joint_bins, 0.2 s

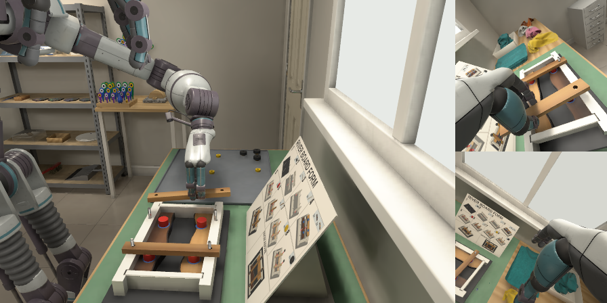R joints 74 94 -43 125 -96 76 -146, 498 -462 532, 0 0 -100, 100 0 0, 119, tips 21 -14 152, 30 130 154, 6 130 155. L joints 67 33 -79 102 75 -53 -20, 570 -75 134, 1 -1 -100, -12 99 -1, 22, tips 21 -36 153, 33 -79 155, 9 -79 154. Torso joints 560. Base. Camera 699 -873 561, -5 93 -36, 100 5 -1

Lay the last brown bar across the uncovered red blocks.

128 128 128 128 128 128 128 255 128 128 128 128 128 128 128 128 128 129 119 126 122 138 126 112 16 128 128 128 128 128 128 128 128 128 128 128 128 128
